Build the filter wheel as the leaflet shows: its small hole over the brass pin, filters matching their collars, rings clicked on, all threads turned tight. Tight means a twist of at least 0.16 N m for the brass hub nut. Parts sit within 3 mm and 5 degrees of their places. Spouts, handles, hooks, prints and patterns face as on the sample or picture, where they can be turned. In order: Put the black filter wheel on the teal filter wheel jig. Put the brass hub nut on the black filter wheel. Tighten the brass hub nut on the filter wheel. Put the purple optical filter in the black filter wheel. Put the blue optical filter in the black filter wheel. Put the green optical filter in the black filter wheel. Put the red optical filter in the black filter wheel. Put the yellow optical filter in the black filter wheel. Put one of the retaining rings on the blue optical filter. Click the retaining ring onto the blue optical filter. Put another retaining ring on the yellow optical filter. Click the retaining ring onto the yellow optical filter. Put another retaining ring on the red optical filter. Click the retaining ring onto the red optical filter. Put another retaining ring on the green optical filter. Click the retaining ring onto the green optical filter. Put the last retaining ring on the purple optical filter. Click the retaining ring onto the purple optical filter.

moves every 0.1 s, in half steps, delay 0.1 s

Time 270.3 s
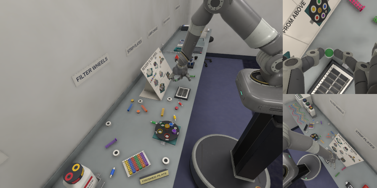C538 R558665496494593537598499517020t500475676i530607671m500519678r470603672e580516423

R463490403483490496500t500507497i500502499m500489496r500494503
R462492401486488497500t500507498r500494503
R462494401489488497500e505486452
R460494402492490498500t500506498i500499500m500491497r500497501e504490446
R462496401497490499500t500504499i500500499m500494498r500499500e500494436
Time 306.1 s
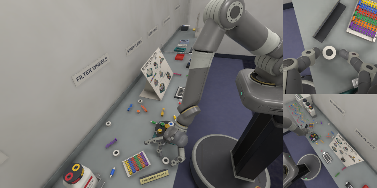C538 R516677338460583462429498570045t500465676i530624657m500533678r470619662e568527388

R500512500m500494500
R500508500t500505500m500494500
Rt500505500m500494500
R499506503t500505500m500494500
Rt500502500m500499500
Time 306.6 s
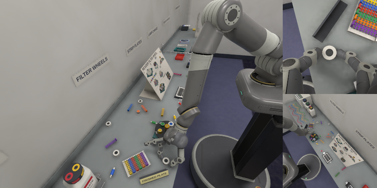C538 R516678337460583461429498570033t500469676i530624657m500526679r470619662e567528389

Rt500504499i500499501m500494498r500505495
Rt500508498i500494505m500489496r500502499
Rt500511497i500493506m500485495r500497502
R498502504i500492506r500494505
R499484506503504501500t500511497i500492506r500492506
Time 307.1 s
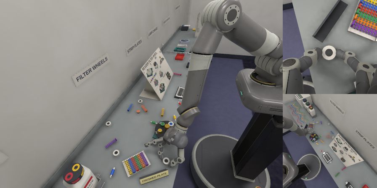C538 R516678337460583461429498570030t500470676i530618663m500524678r470616664e567528389

R499460510501508502500i500492506r500492506
R499440529501518502500t500510497i500492505m500487496r500493505
R499438555500530500500t500506498i500492505m500492498e551438491
R497448575500534500500t500507498i500492505m500490497r500499501
R494460589500536500500t500508497i500492505m500488496
